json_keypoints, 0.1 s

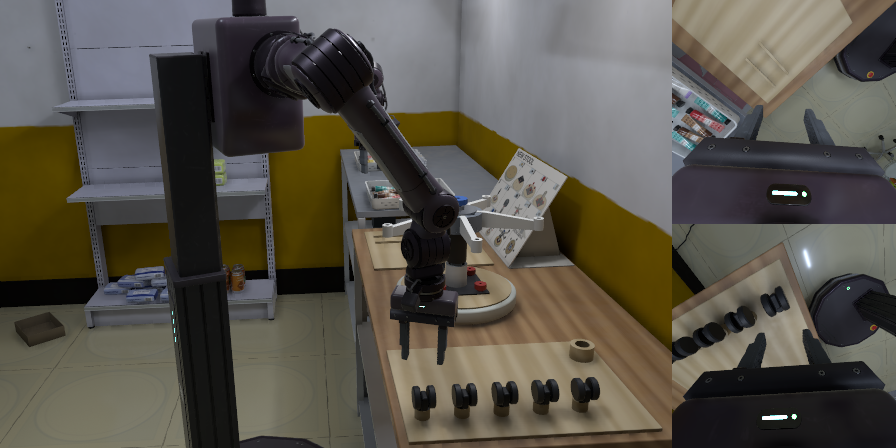R 210 -472 120, 1 4 -100, -77 64 2, 53. L 520 417 252, 0 0 -100, -93 -37 0, 59. Base. Camera -298 -1377 693, 34 89 -30, 93 -37 -3
{"right": {"points": [208.5, -476.6, 240.0, 237.6, -495.1, 119.4, 181.5, -449.0, 120.7]}, "left": {"points": [519.8, 416.6, 372.1, 483.3, 402.1, 252.0, 556.6, 431.5, 252.2]}, "base": [0.0, 0.0, 0.000]}

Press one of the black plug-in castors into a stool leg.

{"right": {"points": [194.7, -506.3, 226.2, 229.4, -514.9, 106.1, 162.8, -486.0, 106.7]}, "left": {"points": [519.8, 416.7, 372.2, 483.3, 402.0, 252.2, 556.6, 431.4, 252.3]}, "base": [0.0, -0.1, 0.000]}
